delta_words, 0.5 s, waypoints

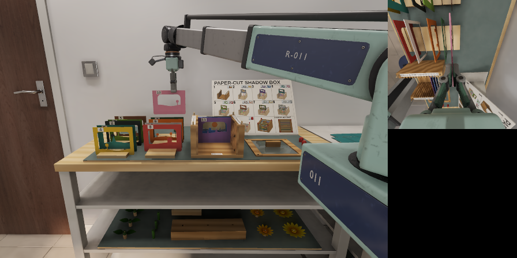R -92 66 964, 0 100 0, 2 0 100, 1. Base. Camera 1108, 0 25 97, 100 1 0

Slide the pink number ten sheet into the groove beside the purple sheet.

R right 158 up 32 near 94 close 1 B500500500
